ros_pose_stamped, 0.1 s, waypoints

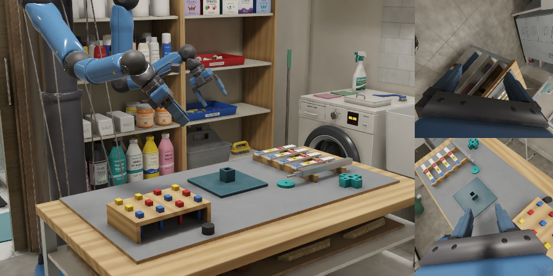R 785 -185 246, 46 46 -76, 71 -71 0, 50. L 397 412 175, 44 27 -85, 78 35 52, 94. Base. Camera 1903 -1350 612, -64 73 -26, 75 66 0
right_pose: {position: {x: 0.7847, y: -0.1845, z: 0.2457}, orientation: {x: -0.867, y: -0.360, z: -0.318, w: 0.131}}
right_gripper: {position: 0.0501}
left_pose: {position: {x: 0.3973, y: 0.4124, z: 0.1753}, orientation: {x: 0.514, y: 0.814, z: 0.244, w: 0.119}}
left_gripper: {position: 0.0940}
base: {forward: 0.0000, left: 0.0000, turn_left: 0.000}

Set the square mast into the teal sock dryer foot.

right_pose: {position: {x: 0.7864, y: -0.1848, z: 0.2441}, orientation: {x: -0.868, y: -0.362, z: -0.313, w: 0.132}}
left_pose: {position: {x: 0.3986, y: 0.4123, z: 0.1740}, orientation: {x: 0.511, y: 0.816, z: 0.242, w: 0.118}}
base: {forward: 0.0170, left: -0.0039, turn_left: 0.032}
